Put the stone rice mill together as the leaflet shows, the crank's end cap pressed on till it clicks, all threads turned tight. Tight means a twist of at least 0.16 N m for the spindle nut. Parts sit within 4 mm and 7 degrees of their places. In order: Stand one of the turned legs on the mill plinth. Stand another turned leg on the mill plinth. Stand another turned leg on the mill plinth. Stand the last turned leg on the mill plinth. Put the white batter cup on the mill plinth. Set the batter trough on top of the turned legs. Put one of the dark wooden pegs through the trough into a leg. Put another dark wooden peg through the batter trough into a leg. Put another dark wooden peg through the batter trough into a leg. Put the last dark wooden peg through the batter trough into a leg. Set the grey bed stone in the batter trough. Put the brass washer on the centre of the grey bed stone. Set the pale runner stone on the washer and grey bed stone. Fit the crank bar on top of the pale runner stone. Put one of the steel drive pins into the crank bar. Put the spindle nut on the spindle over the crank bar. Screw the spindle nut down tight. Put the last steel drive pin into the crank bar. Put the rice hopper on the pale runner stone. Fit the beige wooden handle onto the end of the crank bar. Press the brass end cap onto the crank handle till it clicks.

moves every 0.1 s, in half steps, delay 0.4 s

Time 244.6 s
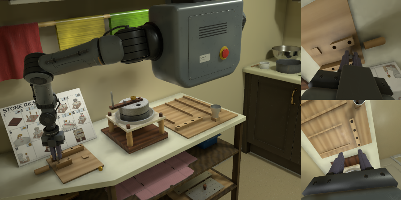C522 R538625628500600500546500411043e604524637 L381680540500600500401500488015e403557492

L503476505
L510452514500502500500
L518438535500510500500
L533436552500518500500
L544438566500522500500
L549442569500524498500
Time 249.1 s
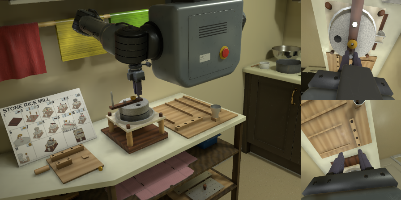C522 R538625628500600500546500411043e604524637 L479629603502600501448500586015e436528551

hold
L500504500500500500517
hold
hold
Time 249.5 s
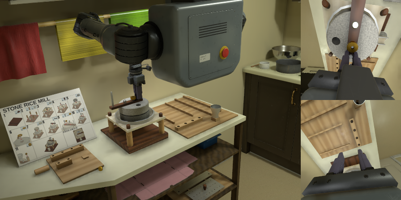C522 R538625628500600500546500411043e604524637 L479634603502600501448500586015e437530552

hold
hold
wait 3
R521496501500508500540 L500476498
R544494504500516500500 L498452492
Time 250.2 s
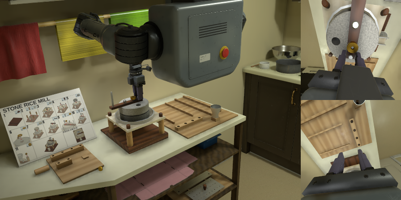C522 R538625628500600500546500411043e604524637 L479634603502600501448500586032e437531552

R564512510500528500500 L497446470500498500500
R578534508500538500500 L494452440
R584548507500542500500 L486466415498498500500
R582554507500542500500e578550465 L480478406498496500500
R580556508500542498500e573552462 L469488405498496500500
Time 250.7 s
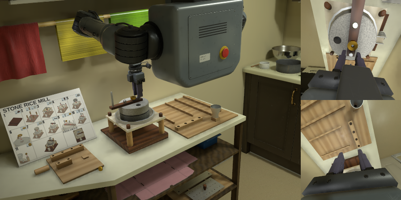C522 R543624629500600500540500408043e609525636 L479629603501600501448500586032e436527551

R580556508500542498500e568546457 L461494406498496500500e447486432
R578558508502542500500e565538452 L449496414498496500500
R576560509502542500500e553526457 L440498420498496500500
R570564508500538500500e541518464 L429500426
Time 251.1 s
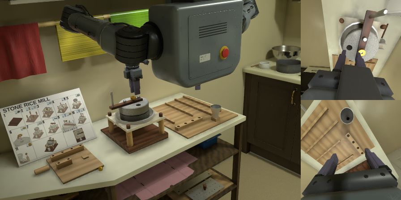C522 R561634631500600500510500401083e627534629 L476621586501600501446500584032e426522540

R561564506500534500500e528516471 L421498436500496500500
R542554504500522500500 L414502448
R523540503500508500500 L410506458498496500500
R509522502502502500500 L408510466
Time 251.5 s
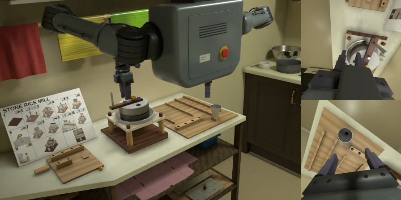C522 R578647632501600500478500403083e641543620 L465620566501600500444500583032e414520523

L413518473498498500500
R500500500 L434526483
L459528491500498502500
L481518498
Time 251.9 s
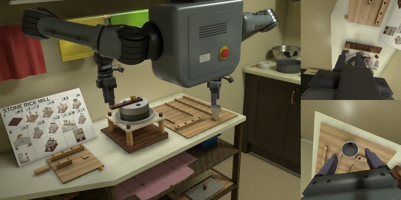C522 R588659634500600500461500408083e645545616 L447620554501600500442500581032e405521501

hold
L498500500
hold
hold
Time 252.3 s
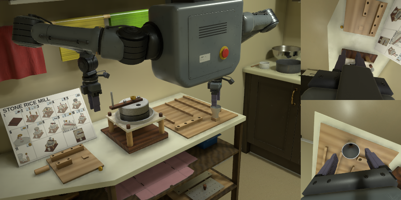C522 R589660633501600500461501408083e645545616 L432625550501600500441501580032e402525490

hold
R500516500
R500534500499500502500
R500544500
R502544500
R500534500e488514509
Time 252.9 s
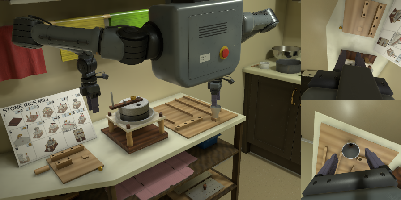C522 R589660634501600500461501408083e645545616 L431626550500600500440500580032e402526490

R500522500e493514504
R500512500
hold
hold
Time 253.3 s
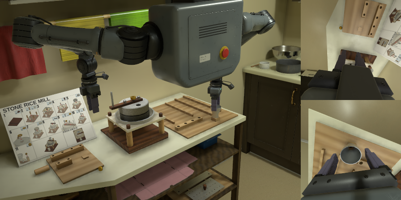C522 R589669634500600499461499408083e641548620 L431626550500600500440500580032e402526490

R502498500500500500495
hold
R500500500
R500500500500500500495
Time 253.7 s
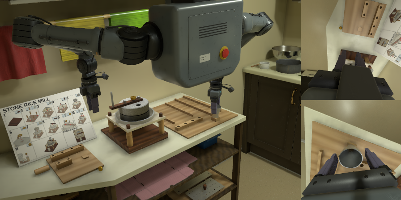C522 R589672634500600500461500408083e640550620 L431626550500600500440500580032e402526490

R500500500500500500495
R500500500500500500495
R500500500500500500495
R500500500500500500495
